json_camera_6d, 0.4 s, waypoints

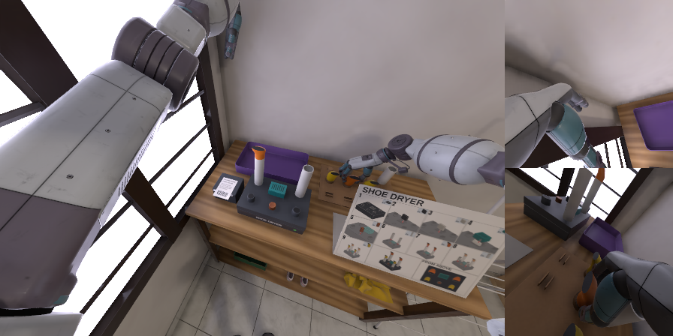R 501 56 858, 1 69 72, -94 -24 24, 38, tips 22 26 153, 34 84 155, 9 85 154. L -90 -454 664, -21 85 48, 9 51 -86, 119, tips 21 14 152, 30 -130 154, 6 -130 154. Base. Camera 712, 0 -69 -72
{"right": {"position": [0.501, 0.056, 0.858], "rotation": [-0.342, 0.679, -0.650, -0.940, -0.242, 0.242], "gripper": 0.038, "thumb": [0.022, 0.026, 0.153], "index": [0.034, 0.084, 0.155], "middle": [0.009, 0.085, 0.154]}, "left": {"position": [-0.090, -0.454, 0.664], "rotation": [0.973, 0.137, 0.184, 0.090, 0.510, -0.855], "gripper": 0.119, "thumb": [0.021, 0.014, 0.152], "index": [0.030, -0.130, 0.154], "middle": [0.006, -0.130, 0.154]}, "base": [0.000, 0.000, 0.000]}

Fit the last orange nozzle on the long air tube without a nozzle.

{"right": {"position": [0.491, 0.021, 0.807], "rotation": [-0.343, 0.679, -0.649, -0.939, -0.243, 0.242], "gripper": 0.020, "thumb": [0.023, 0.041, 0.151], "index": [0.034, 0.081, 0.154], "middle": [0.009, 0.078, 0.153]}, "left": {"position": [-0.090, -0.454, 0.664], "rotation": [0.973, 0.137, 0.184, 0.090, 0.511, -0.855], "gripper": 0.119, "thumb": [0.021, 0.013, 0.152], "index": [0.030, -0.130, 0.154], "middle": [0.006, -0.130, 0.154]}, "base": [0.000, 0.000, 0.000]}
